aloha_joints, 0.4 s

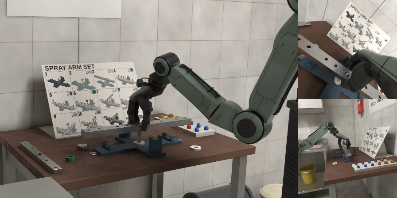R joints -46 15 109 -14 -89 20, 494 386 85, 0 0 -100, 93 38 0, 34, tips 20 30 148, 31 83 150, 8 83 150, -14 52 67. Torso joints 679. Base. Camera -1057 664 487, 96 -19 -19, -19 -98 3
[-0.808, 0.254, 1.900, -0.250, -1.553, 0.348, 0.29, 0.020, 0.030, 0.148, 0.031, 0.083, 0.150, 0.008, 0.083, 0.150, -0.014, 0.052, 0.067, 0.679, 0.000, 0.000, 0.000]

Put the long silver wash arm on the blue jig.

[-0.808, 0.239, 1.871, -0.250, -1.510, 0.359, 0.17, 0.023, 0.062, 0.138, 0.029, 0.065, 0.145, 0.007, 0.067, 0.144, -0.014, 0.052, 0.067, 0.679, 0.000, 0.000, 0.000]
